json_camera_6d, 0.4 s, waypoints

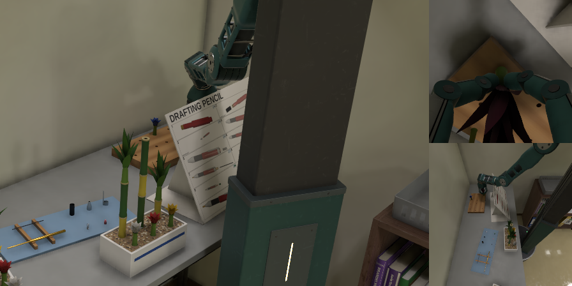R -45 -43 2195, -10 90 43, -37 37 -85, 7, tips 0 -11 153, 11 7 152, -10 6 153. Base. Camera 988, 10 -90 -43
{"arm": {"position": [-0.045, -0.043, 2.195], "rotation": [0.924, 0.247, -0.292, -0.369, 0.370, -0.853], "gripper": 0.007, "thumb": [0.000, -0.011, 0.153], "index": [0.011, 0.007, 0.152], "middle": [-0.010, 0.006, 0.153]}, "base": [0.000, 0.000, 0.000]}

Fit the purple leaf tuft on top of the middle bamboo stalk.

{"arm": {"position": [-0.095, -0.101, 2.127], "rotation": [0.961, 0.177, -0.212, -0.264, 0.360, -0.895], "gripper": 0.000, "thumb": [0.000, -0.004, 0.149], "index": [0.005, 0.003, 0.148], "middle": [0.000, 0.000, 0.148]}, "base": [0.000, 0.000, 0.000]}
